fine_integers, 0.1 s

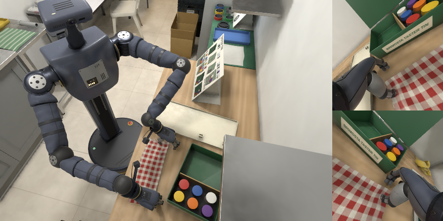R 687 -127 35, -1 -1 -100, 84 55 -1, 36, tips 15 21 124, 23 72 126, 6 72 125, -10 40 66, -22 39 60. L 530 115 33, -1 -1 -100, -84 -53 2, 66, tips 15 -6 124, 23 -87 126, 6 -87 125, -10 -40 66, -22 -40 59. Base. Camera 874 -206 1002, -44 40 -81, 67 74 0
68660,-12717,3546,-14979,-27604,160,3574,1534,2114,12400,2345,7178,12559,636,7199,12516,-1002,3987,6623,-2178,3943,5970,53005,11503,3314,27403,-15082,-140,6644,1509,-588,12420,2345,-8725,12551,592,-8739,12524,-966,-4022,6563,-2157,-3952,5926,0,0,0

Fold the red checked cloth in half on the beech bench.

66953,-15066,6126,-15218,-27470,162,3560,1529,2125,12400,2344,7226,12571,643,7237,12480,-1008,3988,6624,-2158,3944,5985,53218,10386,5096,26507,-16613,-154,6628,1524,-583,12470,2328,-8711,12527,588,-8746,12519,-970,-4023,6567,-2074,-3878,5986,7,0,-3
